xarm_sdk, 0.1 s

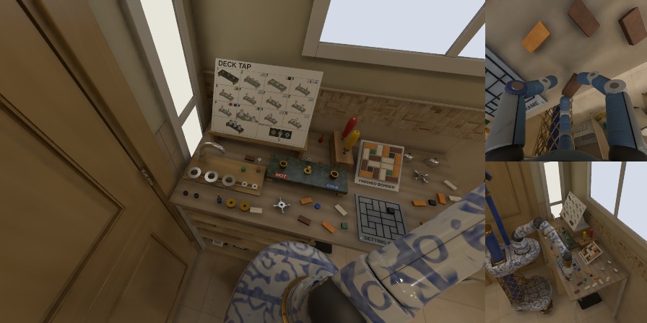R 356 -434 50, 0 1 -100, -90 -44 0, 39, tips 0 -24 145, 26 13 146, -26 12 146. Base. Camera 12 169 750, 58 15 -80, 25 -97 0
arm.set_servo_cartesian([356.2, -434.2, 49.6, -179.8, 0.3, -63.8])
arm.set_gripper_position(233)
arm.move_thumb(0.0, -24.1, 144.6)
arm.move_index(26.1, 12.6, 146.0)
arm.move_middle(-26.4, 12.5, 146.0)
base.move(0.0, 0.0, 0.0)

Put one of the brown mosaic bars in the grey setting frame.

arm.set_servo_cartesian([360.7, -395.9, 58.3, -179.8, 0.3, -53.3])
arm.set_gripper_position(143)
arm.move_thumb(0.0, -24.1, 144.7)
arm.move_index(18.9, 11.3, 144.1)
arm.move_middle(-18.7, 11.1, 144.0)
base.move(0.0, 0.1, 0.0)
